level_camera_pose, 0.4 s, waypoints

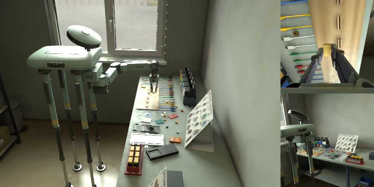R 129 940 1909, 0 100 1, -98 0 20, 24. Base. Camera 1809, 0 46 89, 100 0 0
R532735727500600501402500520024 B500500500

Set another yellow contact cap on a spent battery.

R525732689500600499401500517021
